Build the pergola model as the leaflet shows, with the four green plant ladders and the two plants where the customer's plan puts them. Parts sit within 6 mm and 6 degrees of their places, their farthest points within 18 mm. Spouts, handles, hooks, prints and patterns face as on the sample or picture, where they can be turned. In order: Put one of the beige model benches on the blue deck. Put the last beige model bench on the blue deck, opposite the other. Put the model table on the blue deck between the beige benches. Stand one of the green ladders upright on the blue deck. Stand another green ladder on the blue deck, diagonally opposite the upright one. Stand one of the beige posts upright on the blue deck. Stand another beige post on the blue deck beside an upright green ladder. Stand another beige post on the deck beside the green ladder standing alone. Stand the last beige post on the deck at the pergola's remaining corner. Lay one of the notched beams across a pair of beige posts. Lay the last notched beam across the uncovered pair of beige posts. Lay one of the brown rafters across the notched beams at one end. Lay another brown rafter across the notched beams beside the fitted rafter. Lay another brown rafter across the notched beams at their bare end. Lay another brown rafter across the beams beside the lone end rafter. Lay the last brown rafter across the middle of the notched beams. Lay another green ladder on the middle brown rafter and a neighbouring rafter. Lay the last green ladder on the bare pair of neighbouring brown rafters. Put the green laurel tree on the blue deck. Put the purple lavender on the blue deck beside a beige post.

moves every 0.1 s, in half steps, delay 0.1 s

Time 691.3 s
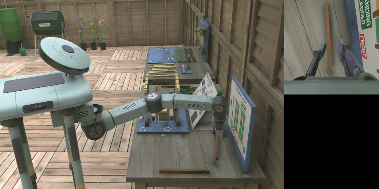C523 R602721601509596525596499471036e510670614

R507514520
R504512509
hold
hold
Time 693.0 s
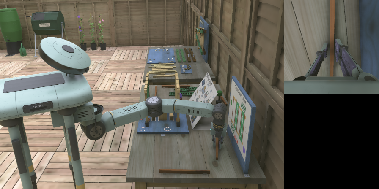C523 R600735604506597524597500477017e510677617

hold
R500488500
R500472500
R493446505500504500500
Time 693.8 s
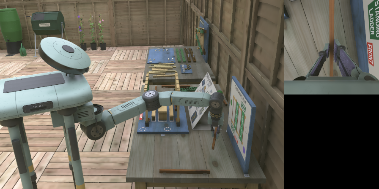C523 R596717608508597523594500467012e507669621

R456410537500534500500
R454410536501534503500
R454412536501534503500
R456412537500532500500
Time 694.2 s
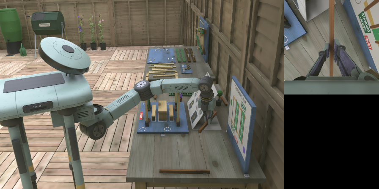C523 R586697616514597520582500443012e496659633

R457414535500532500500
R454416536501532503500
R452416539501532503500
R447420544500534500500
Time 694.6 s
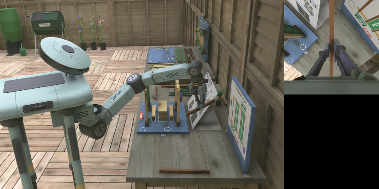C523 R576678624518597516566500425012e485650640

R442430545500534500500
R436438551500532500500
R431448555499532502500e441496538
R424462560501532503500e437506542
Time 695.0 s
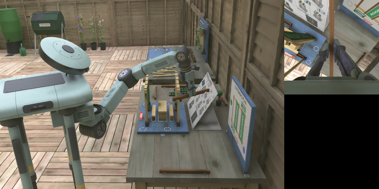C523 R562663634523597511544500410012e473645648

R422474564501534503500
R419486564499534502500
R417494568499534502500
R418500566500532500500
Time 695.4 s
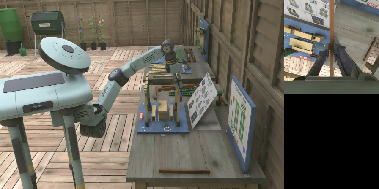C523 R545657649525597505519500402012e458647657

R420504563500530500500e424518528
R425508558499526502500e423506518
R435510553499520502500
R460512534
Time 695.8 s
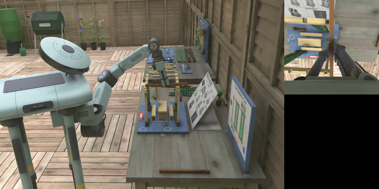C523 R528658662525597499498500400012e440651664

R481516517
R493512505502500501500
R496504502
R499500502
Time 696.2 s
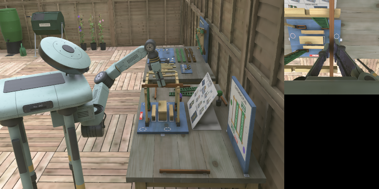C523 R523661666525597499495500400012e434653666

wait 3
R500500500
hold
hold
R498506499499502502500
R498512499e489496499
R498514499e483490497
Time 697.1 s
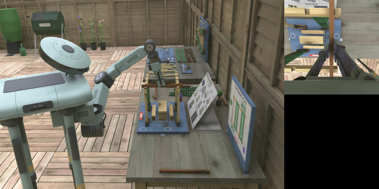C523 R523661666525597499495500400012e434654666

R498510499e486492497
R500510500e491498499
R500510500
R500510500500502500500
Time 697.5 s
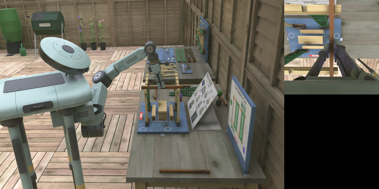C523 R523664666524597499495500400012e431652665

R500510500
R500510500
R500510500
R500504500
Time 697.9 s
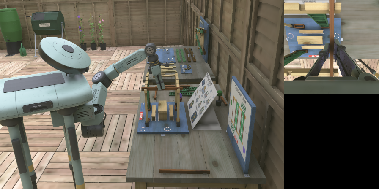C523 R523666666524597498494500400012e431654666

R500502500
hold
hold
R500502500500500500519
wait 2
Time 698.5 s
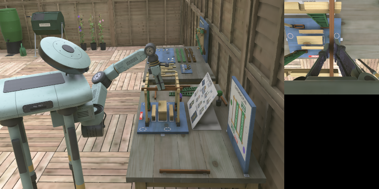C523 R523666666525597498494500400013e431654666

hold
hold
hold
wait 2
R497488501
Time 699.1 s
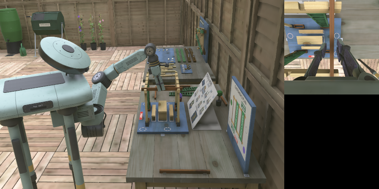C523 R523667666525597498494500400031e430654666

R495474497
R497464489
R500460477500500500506
R507472448
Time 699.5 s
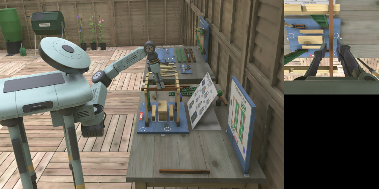C523 R522662665525597498494500400031e431651665

R515490421
R520506408
R521520404
R519532407
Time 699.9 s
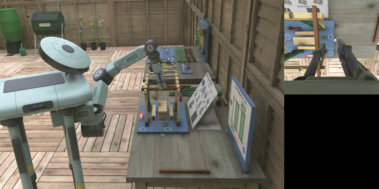C523 R525659649525597499494500400037e434647663

R519540407
R518544411
R517550413
R517554413e536508498
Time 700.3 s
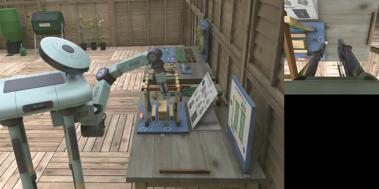C523 R529667629524597499494500400037e439646662

R517554413e555526501
R517556413e560528500
R518556416e553514491
R517552418e562520489
